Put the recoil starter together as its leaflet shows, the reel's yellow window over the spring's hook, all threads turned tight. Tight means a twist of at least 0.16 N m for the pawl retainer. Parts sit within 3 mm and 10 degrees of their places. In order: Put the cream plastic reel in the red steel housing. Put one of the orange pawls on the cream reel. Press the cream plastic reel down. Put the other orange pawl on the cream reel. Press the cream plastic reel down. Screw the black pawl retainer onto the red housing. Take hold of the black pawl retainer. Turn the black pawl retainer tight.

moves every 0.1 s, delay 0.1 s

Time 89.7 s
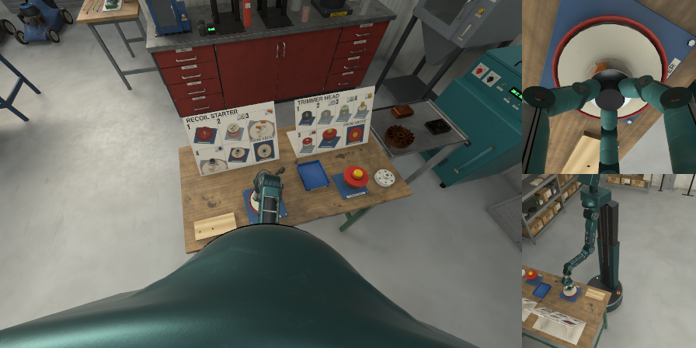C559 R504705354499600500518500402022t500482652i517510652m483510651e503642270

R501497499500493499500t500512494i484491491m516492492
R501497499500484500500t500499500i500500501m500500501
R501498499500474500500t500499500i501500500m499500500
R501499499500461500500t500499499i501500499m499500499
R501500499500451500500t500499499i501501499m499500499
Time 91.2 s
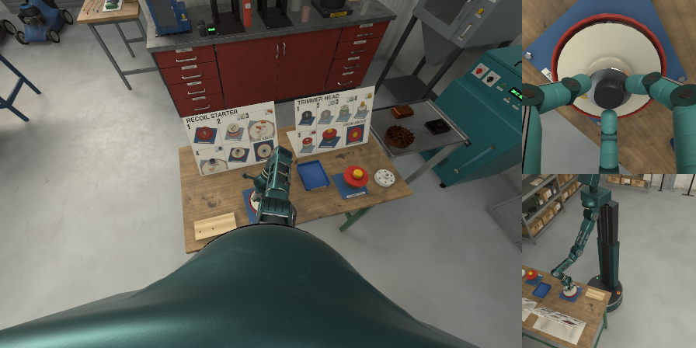C559 R504705354500600500564500577040t500471653i524514652m476514652e508623307

R499500500500444499500
R499499500500444499500
R499500500500444500500
R499500500500444500500
R500500500500445499500
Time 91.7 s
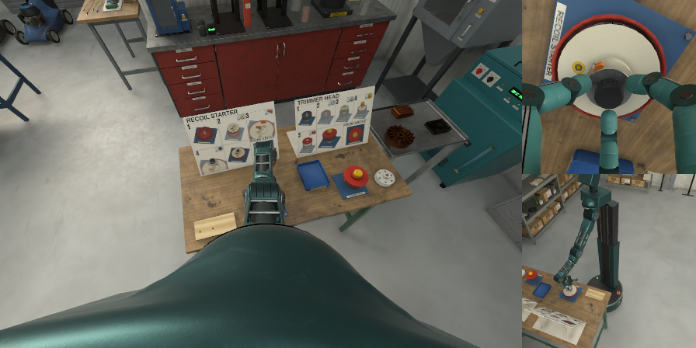C559 R504705354499600500469499595040t500471653i524514652m475514652e500622309

R500500500500444499500
R500500499500444499500
R499500499500444500500
R499500499501444500500
R500500500501444500500
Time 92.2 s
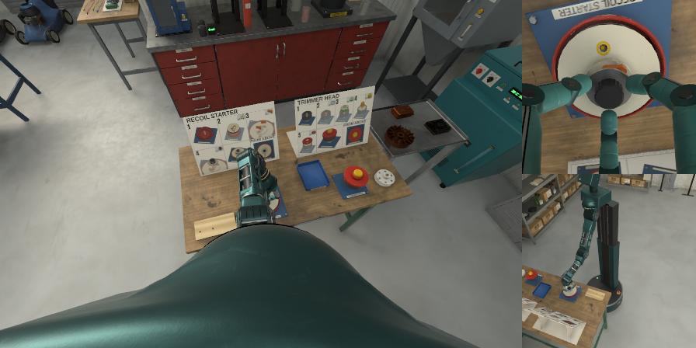C559 R504704354499600499403499525040t500471653i524514652m475514652e496633293

R500501499501444500500
R501500499501448500500
R501500499501467499500
R500500500501487499500
hold
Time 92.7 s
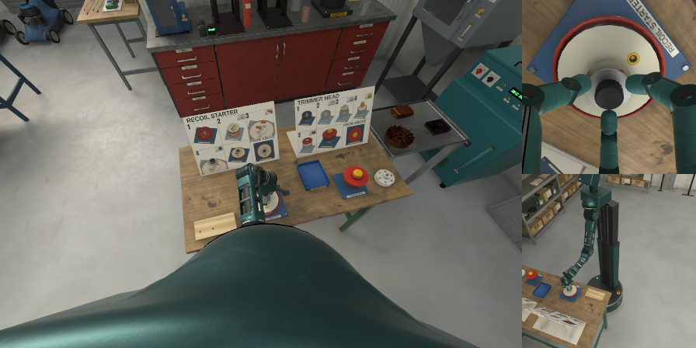C558 R504704354501600500415500448040t500471653i524514652m475514652e498639280

hold
hold
hold
Rt500505500i496498500m504498500
hold
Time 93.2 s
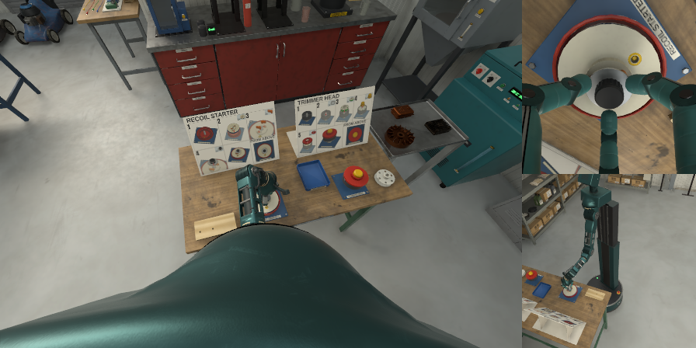C559 R504704354500600500415501448040t500471653i524514652m475514652e498639280

Rt500506500i496498500m504498500
Rt500505500i496498500m504497500
Rt500505500i496498500m504497500
Rt500501500i496498500m504497500
Rt500507497i493496497m507496497
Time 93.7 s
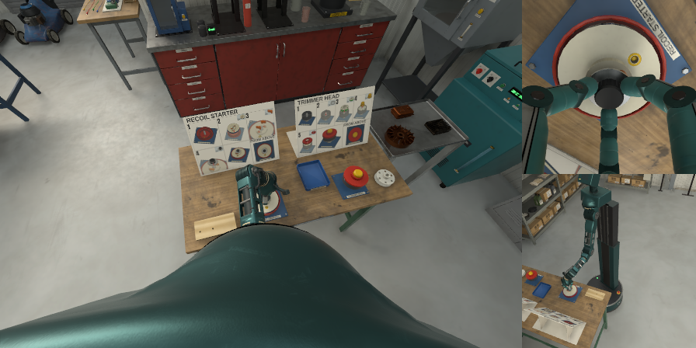C559 R504704354500600500415500448027t500478653i519511653m481511653e498639280

R500500500t500520490i477487486m523487486
Rt500531481i465480472m535480472
Rt500534478i462478468m538478467
R500498500500507500500
R500498500500520501500i464479470m537479469
R500498500500535501500
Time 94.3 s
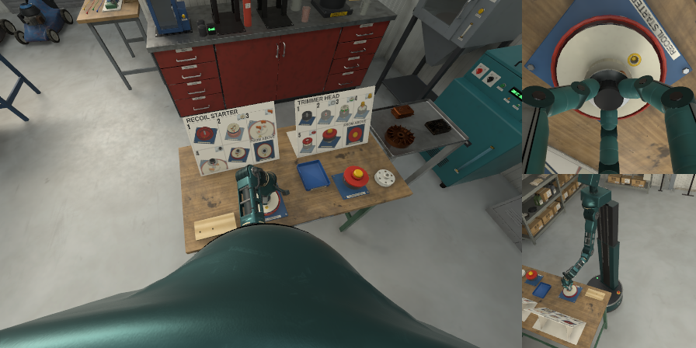C559 R504705354500600500411500454022t500480652i517510651m483510651e497638281

R500498500500547500500
R500498500500554500500
R500498500500556500500
R500498500499556500500
R500498500499556500500
